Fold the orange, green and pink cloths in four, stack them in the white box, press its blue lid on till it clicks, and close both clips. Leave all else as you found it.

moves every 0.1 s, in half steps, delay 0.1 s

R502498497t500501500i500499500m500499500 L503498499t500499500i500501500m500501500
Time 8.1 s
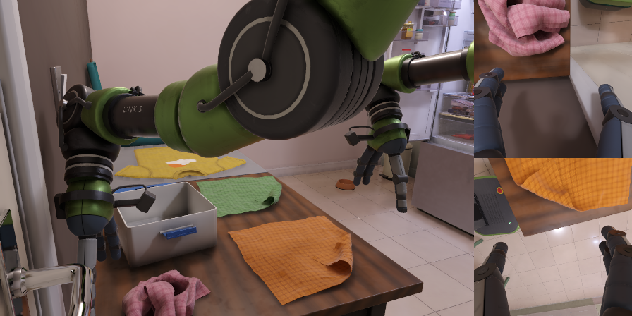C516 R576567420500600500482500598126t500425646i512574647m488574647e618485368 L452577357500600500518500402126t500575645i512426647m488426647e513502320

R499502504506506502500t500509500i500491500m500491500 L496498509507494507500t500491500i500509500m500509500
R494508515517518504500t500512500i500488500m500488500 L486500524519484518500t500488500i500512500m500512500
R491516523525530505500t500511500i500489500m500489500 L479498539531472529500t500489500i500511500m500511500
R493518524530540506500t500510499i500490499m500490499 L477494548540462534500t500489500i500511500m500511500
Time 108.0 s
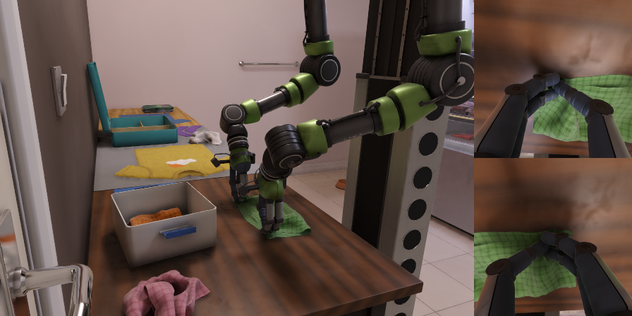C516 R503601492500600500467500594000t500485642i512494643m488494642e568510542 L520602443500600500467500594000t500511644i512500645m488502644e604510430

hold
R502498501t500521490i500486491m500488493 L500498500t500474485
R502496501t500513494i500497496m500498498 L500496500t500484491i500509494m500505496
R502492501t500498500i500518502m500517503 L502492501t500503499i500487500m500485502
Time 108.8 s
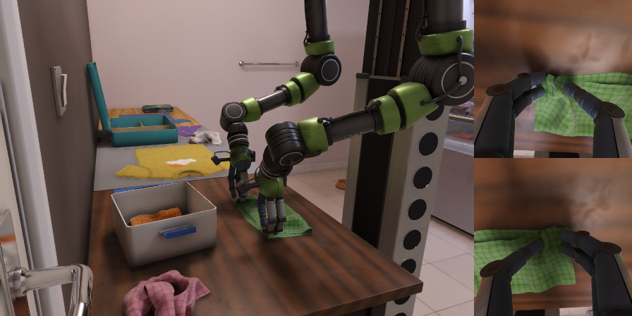C516 R503599493500600500467500594037t500471645i512525647m488524647e569510543 L520599443500600500467500594037t500529645i512474647m488476647e605510430

R497446505t500499500i500504500m500505500 L501456506t500501500m500495500
R483432529500496500500 L505450525
R466426561501490498500 L510454550
R447428592501486498500 L516464576
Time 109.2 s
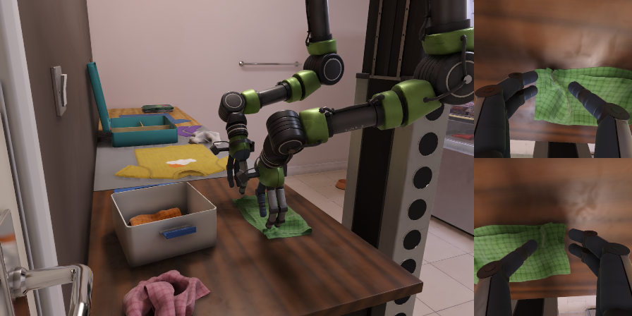C516 R501590496500600500465500594042t500470646i512529647m488529647e572509542 L521592446500600500467500594042t500530645i512471646m488471647e608509429

R434436612500482500500 L518474592
R429444619500480500500 L519482597
R433450614502480501500 L518490594
R445460596503484499500 L515496581
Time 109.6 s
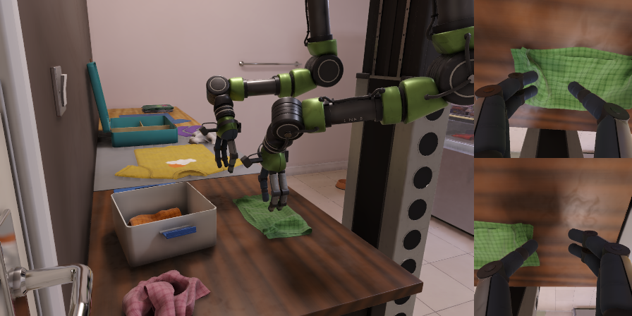C516 R492581512500600499457501590042t500470646i512529647m488529647e570510536 L523589459500600499467501594042t500530645i512471646m488471647e609509424

R459470571503488499500 L512498564
R475482544 L509498540
hold
R497496508
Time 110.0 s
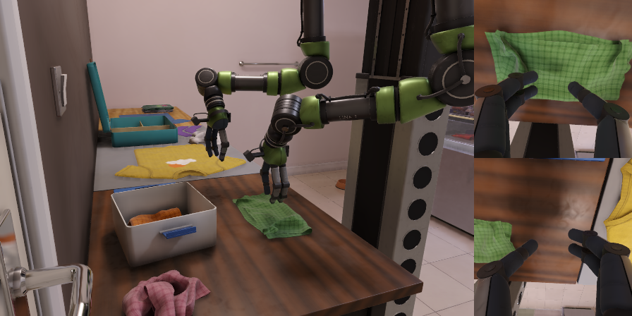C516 R485576523500600500451500587042t500470646i512529647m488529647e562511533 L525589469500600499467501594042t500530645i512471646m488471647e607509419

hold
hold
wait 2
L497520501500498500500t500498500i500501500m500501500
L493540503500496500500t500492498i500506499m500506499
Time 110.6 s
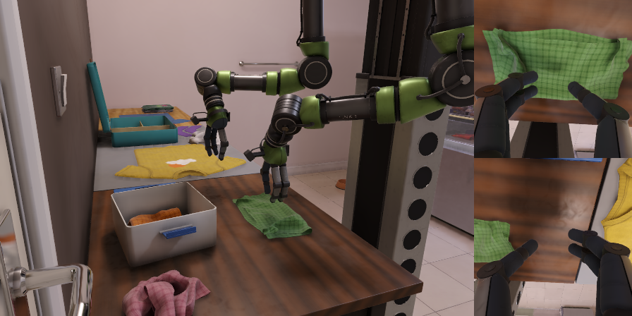C516 R485576524500600500451500587042t500470646i512529647m488529647e562511533 L525589469500600500467500594041t500530645i512471646m488471647e607509420

L491560503t500498500i500501500m500502500
L492568502t500491498i500507499m500507499
L494562501500498500500t500502501i500500501m500500501
L498548499
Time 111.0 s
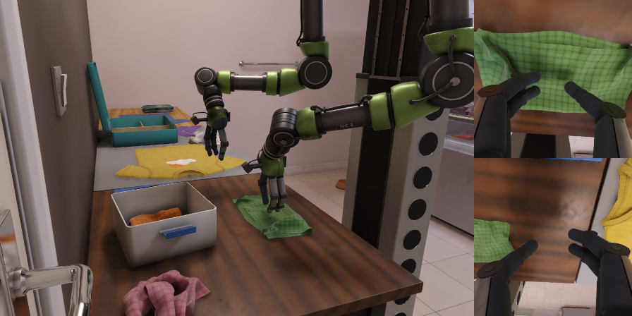C516 R485576524500600500451500587042t500470646i512529647m488529647e562511533 L523599470500600500465500594029t500523644i512476646m488476646e602510421

L501530498
L503514499m500499500
Lm500499500
Li500499500
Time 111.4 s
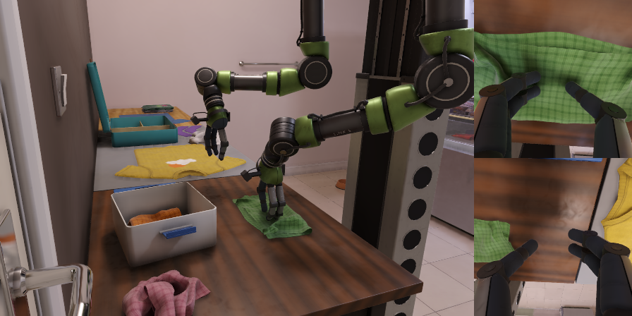C516 R485576524500600500451500587042t500470646i512529647m488529647e562511533 L523602470500600500465500594034t500526645i512475646m488475646e601510422

hold
Lm500498500
Lt500496500i500504500m500504500
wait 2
Lt500496501i500504501m500504501
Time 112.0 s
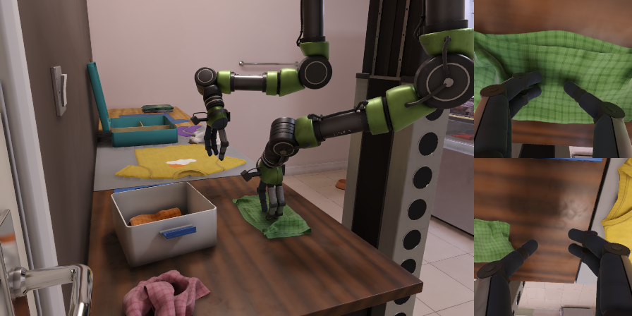C516 R485576524500600500451500587042t500470646i512529647m488529647e562511533 L523602470500600500465500594028t500523645i512477646m488478646e601510422

Li500504501m500504501
Lt500496500i500504500m500504500
Lt500495500i500505500m500505500
Lt500495500i500505500m500505500
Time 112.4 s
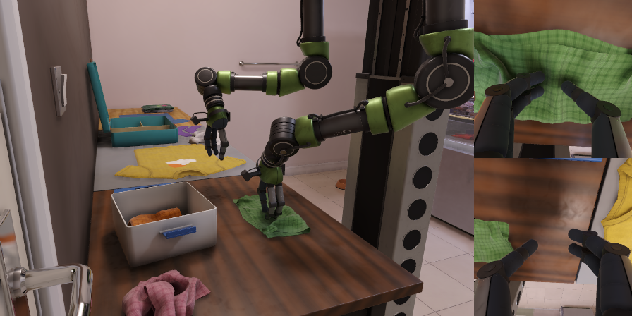C516 R485576524500600500451500587042t500470646i512529647m488529647e562511533 L523602470500600500465500594021t500519645i512481647m488481646e601510422

Lt500495500i500505500m500505500
Lt500495500i500505500m500505500
Lt500495500i500505500m500505500
Lt500496500i500505500m500505500
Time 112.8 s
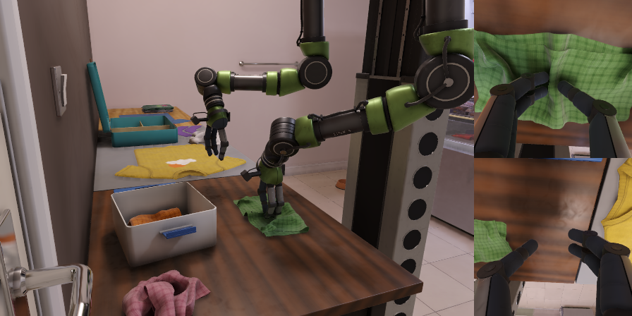C516 R485576524500600500451500587042t500470646i512529647m488529647e562511533 L523602470500600500465500594009t500514645i512487646m488487646e601510422

Lt500496500i500505500m500505500
Lt500496500i500505500m500505500
Lt500501500i500505500m500505500
Lt500501500i500505500m500505500
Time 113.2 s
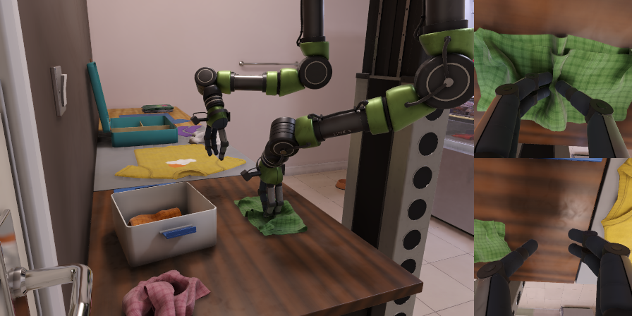C516 R485576524500600500451500587042t500470646i512529647m488529647e562511533 L523602470500600500465500594004t500512646i512492647m488490647e601510422

Li500505500m500501500
Li500505500
Li500506500
Lt500495498i500504498m500505498
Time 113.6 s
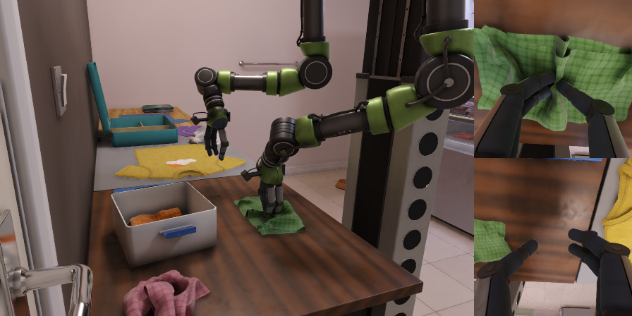C516 R485576524500600500451500587042t500470646i512529647m488529647e562511533 L523602470500600500465500594003t500514646i512496647m488491647e601510422

Lt500484492i500512493m500513494
Lt500474486i500519489m500521490
L503494499506500502500t500473484i500520488m500521489
L504474498517500507500t500475486
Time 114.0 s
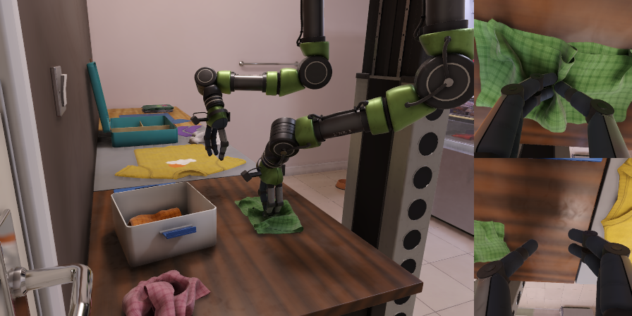C516 R485576524500600500451500587042t500470646i512529647m488529647e562511533 L523602470500600501465499594000t500510643i512497646m488496645e601510422

L505450496529500510500
L503430495539500514500
L503414495542500516500
L502402497544500518500
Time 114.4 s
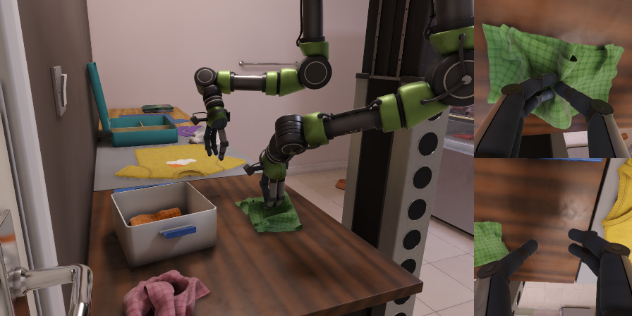C516 R485576524500600500451500587042t500470646i512529647m488529647e562511533 L523593470493598519465480592000t500509643i512497646m488496645e610509422

L502386497539500517500
L501368498533500512500
L500354500523500509500
L496344499
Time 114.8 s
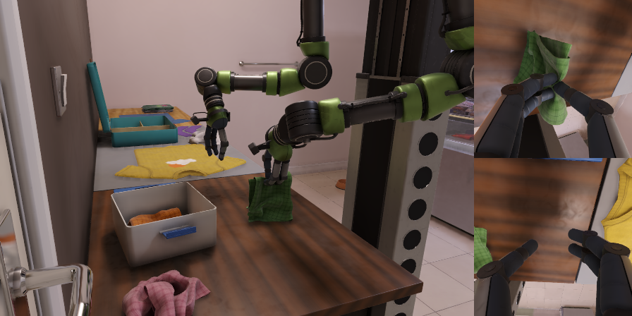C516 R485576524500600500451500587042t500470646i512529647m488529647e562511533 L523573470486592537468460586000t500509643i512497646m488496645e619506426

L476350503
L445368506502498501500
L410402511500496500500
L381440516500494500500
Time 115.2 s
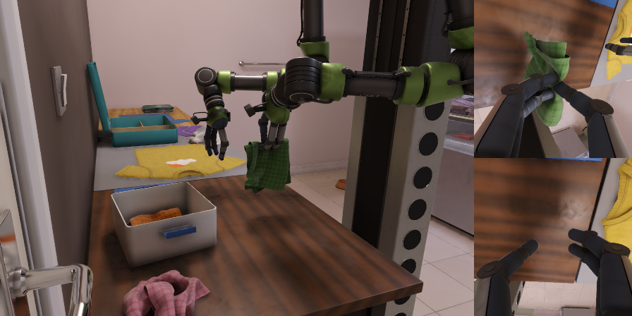C516 R485576524500600500451500587042t500470646i512529647m488529647e562511533 L516551470485591539467458585000t500509643i512497646m488496645e616507426

L362468518500494500500
L352486518500494500500
L351492517500494500500
L352496518500492500500
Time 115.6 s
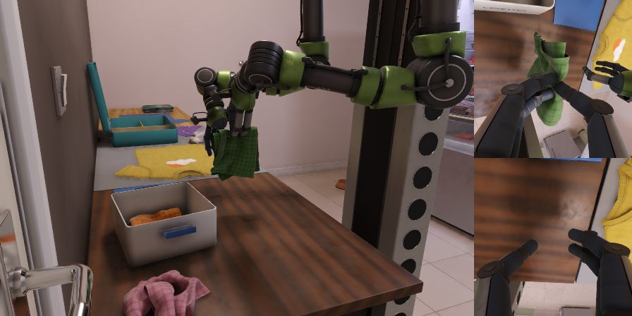C516 R485576524500600500451500587042t500470646i512529647m488529647e562511533 L496547473484591539465458584000t500509643i512497646m488496645e600511428

L352496518502492501500
L355496518502492501500
L353494517501494503500
L353494517499494502500
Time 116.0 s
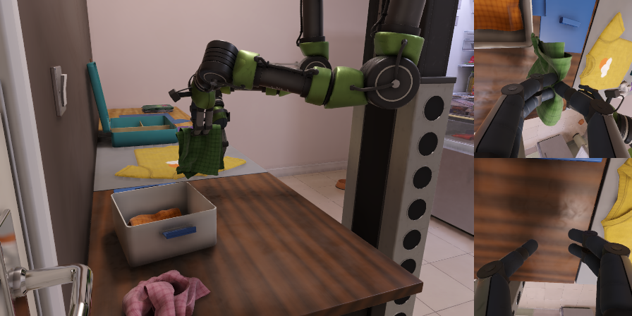C516 R485576524500600500451500587042t500470646i512529647m488529647e562511533 L469547476483591539461458582000t500509643i512497646m488496645e571511431

L355494518499494502500
L362494518499492502500
L381496516
L406496511499494502500
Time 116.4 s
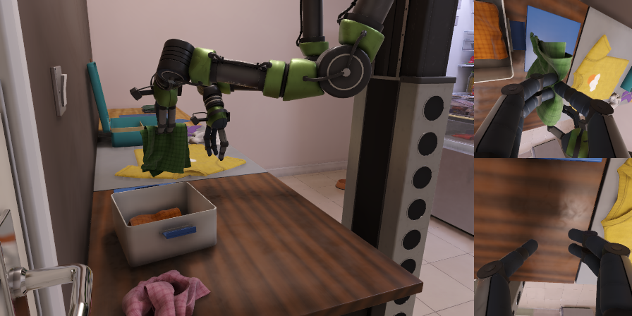C516 R484576524500600500451500587042t500470646i512529647m488529647e562511533 L446547479481591538458458581000t500509643i512497646m488496645e549505433

L438496506
L467496502
hold
hold
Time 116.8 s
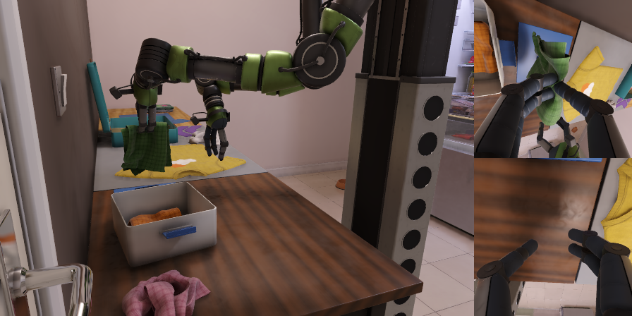C516 R485576524500600500451500587042t500470646i512529647m488529647e562511533 L437546480481591537457458580000t500509643i512497646m488496645e542501435

hold
hold
hold
hold
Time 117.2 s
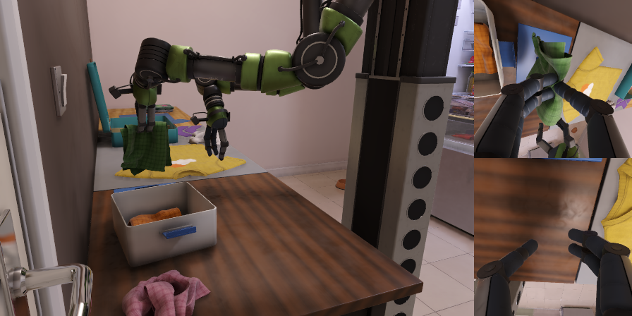C516 R485576524500600500451500587042t500470646i512529647m488529647e562511533 L437546480480591537457458580000t500509643i512497646m488496645e542501435

L506498499
hold
hold
hold
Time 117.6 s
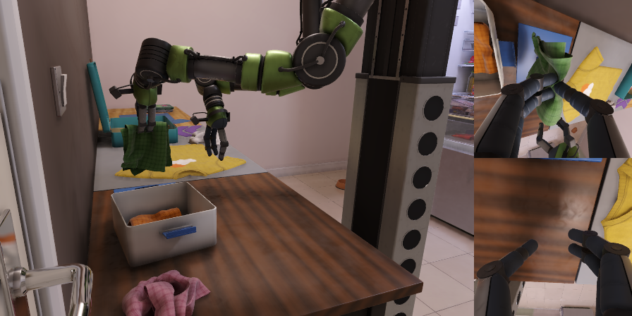C516 R485576524500600500451500587042t500470646i512529647m488529647e562511533 L437546480480591537457458580000t500509643i512497646m488496645e542502435

hold
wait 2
L505520489
L510544478
L516570462
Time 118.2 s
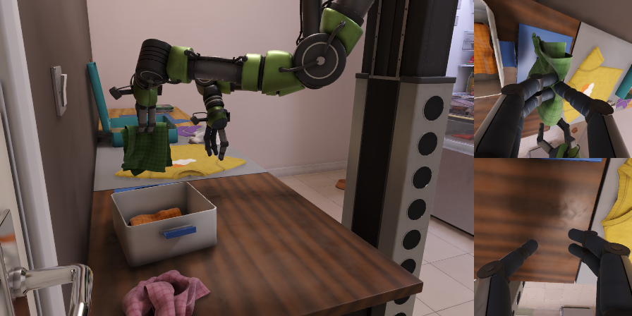C516 R485576524500600500451500587042t500470646i512529647m488529647e562511533 L438549479480591537457458580000t500509643i512497646m488496645e542502434

L520584453
L524586444
L527584436
L530576431
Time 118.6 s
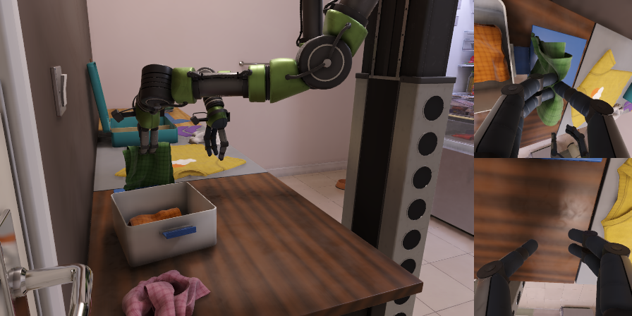C516 R485576524500600500451500587042t500470646i512529647m488529647e562511533 L441563471480591537457458580000t500509643i512497646m488496645e544503431

L534568429498500499500
L538556427495500497500
L538542427491500496500
L542532424487500494500
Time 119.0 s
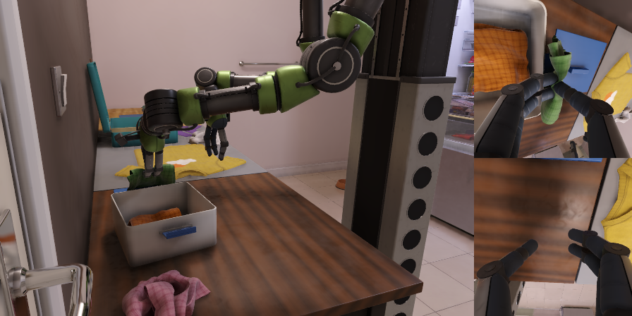C516 R485576524500600500451500587042t500470646i512529647m488529647e562511533 L446573459481592535457460581000t500509643i512497646m488496645e547504428

L542526424486500493500
L542522424484500492500
L542522427482500490500
L540524430479498488500
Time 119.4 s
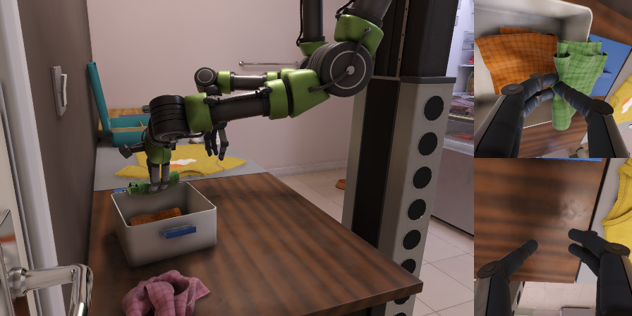C516 R485576524500600500451500587042t500470646i512529647m488529647e562511533 L453577446485595527455469584000t500509643i512497646m488496645e552506425

L537526435474500485500
L535532441466500482500
L530534448461500479500
L526538455459500479500
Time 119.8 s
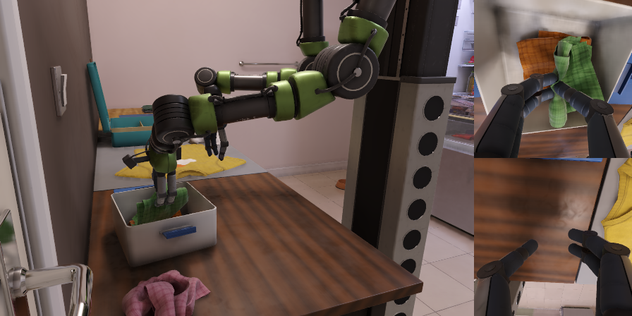C516 R485576524500600500451500587042t500470646i512529647m488529647e562511533 L458582436494599511453487587000t500509643i512497646m488496645e553506425

L521540461457500478500
L519546469455500477500
L513548477455500477500
L510548485457500478500
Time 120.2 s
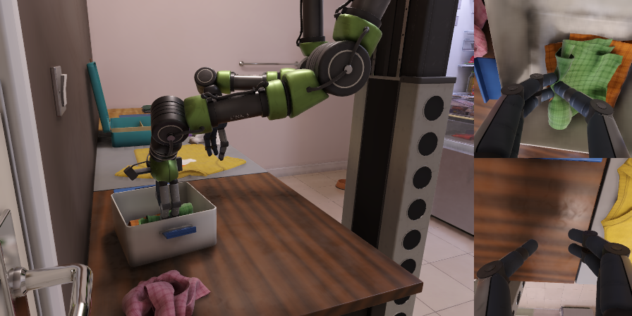C516 R485576524500600500451500587042t500470646i512529647m488529647e562511533 L462590430507599487453515587000t500509643i512497646m488496645e548504427

L507544490463500480500
L506530495473500486500
L503516495
hold
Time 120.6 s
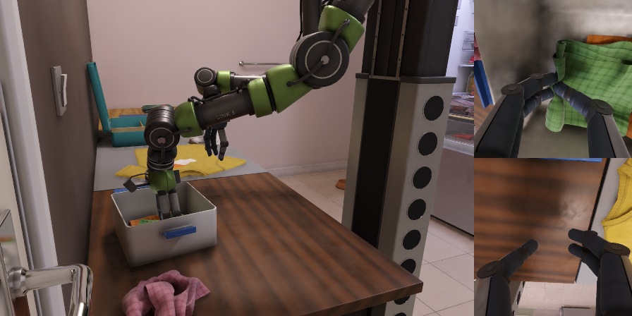C516 R484576524500600500451500587042t500470646i512529647m488529647e562511533 L463596428516594470456534583000t500509643i512497646m488496645e540501429

hold
hold
hold
L502498501t500480489i500517491m500515492
L502496501t500494496i500502496m500501497
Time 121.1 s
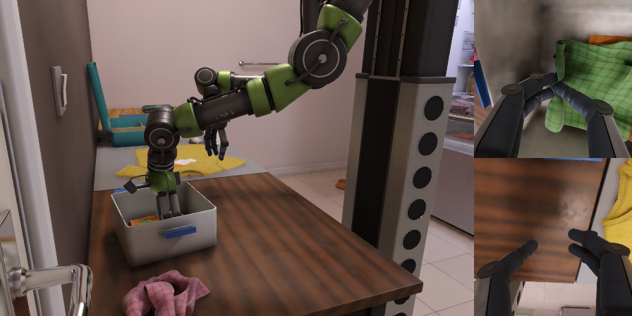C516 R485576524500600500451500587042t500470646i512529647m488529647e562511533 L463596428516594470455534583000t500509643i512497646m488496645e540501429

Lt500512501i500484500m500484501
L503492499t500518503i500478501m500479502
L501474503502500501500t500520503i500478501m500478502
L498452506503500502500t500511502i500488501m500488501
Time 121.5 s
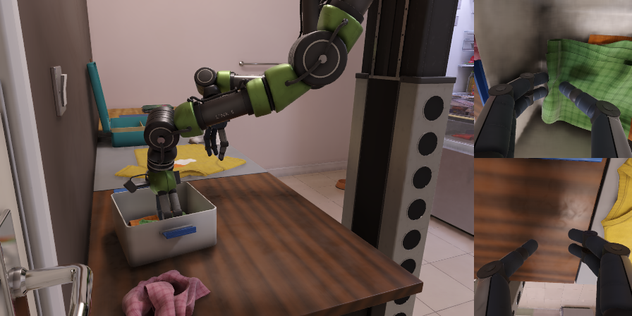C516 R485576524500600500451500587042t500470646i512529647m488529647e562511533 L463595428516594470455534583028t500524645i512478646m488478646e541501430

L499430509505500503500t500504500m500496500
L499416509508500503500
L501398503516500508500
L505390489524500511500
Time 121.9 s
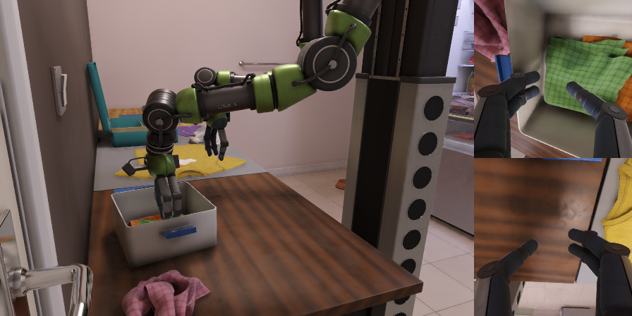C516 R485576524500600500451500587042t500470646i512529647m488529647e562511533 L462582430514596474455529584037t500528645i512474646m488474646e546504429

L520410449525500512500
L534444407524500511500
L547486374519498511500
L551516358518498510500
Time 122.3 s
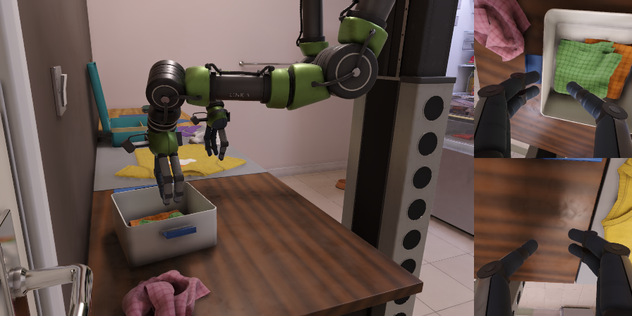C516 R485576524500600500451500587042t500470646i512529647m488529647e562511533 L465571418507599487453514587037t500528645i512474646m488474646e555507424

L552536352514498507500
L551546353513498506500
L551544361510498507500
L546540372510498507500
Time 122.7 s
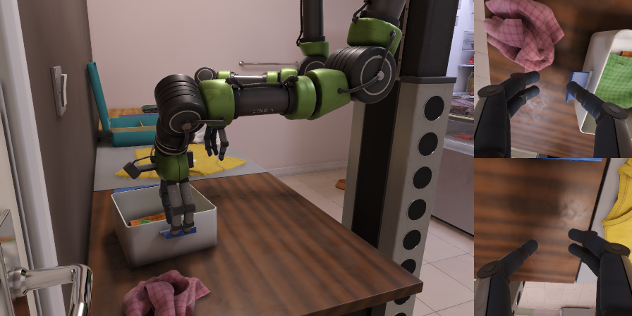C516 R485576523500600500451500587042t500470646i512529647m488529647e562511533 L473578395503600496452505587037t500528645i512474646m488474646e558507417

L539530396508498506500
L531522422
L520512453
L510504478502500501500
